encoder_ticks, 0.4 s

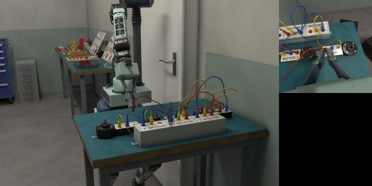R joints 21 15 7 106 10 28 -31, 607 -116 943, 53 -1 -85, 13 -99 10, 11. Torso joints 219. Base. Camera 1827 -480 1333, -92 30 -26, 32 95 -2
2284,2220,2130,3256,2165,2366,1692,11,219,0,0,2048

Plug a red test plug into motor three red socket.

2360,2262,2203,3306,2305,2227,1625,0,219,0,0,2048
